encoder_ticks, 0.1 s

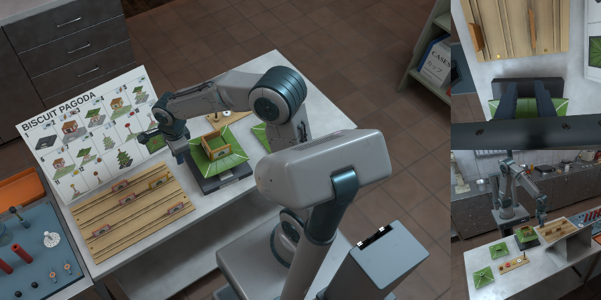R joints -7 17 20 114 -8 50 122, 455 175 137, 0 0 -100, 100 -2 0, 24. Torso joints 483. Base. Camera -240 425 1195, 49 -30 -82, -53 -85 -1
1969,2242,2275,3349,1960,2616,3440,24,483,0,0,2048

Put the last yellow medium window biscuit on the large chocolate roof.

1898,2330,2270,3291,1923,2593,3507,24,483,0,0,2048
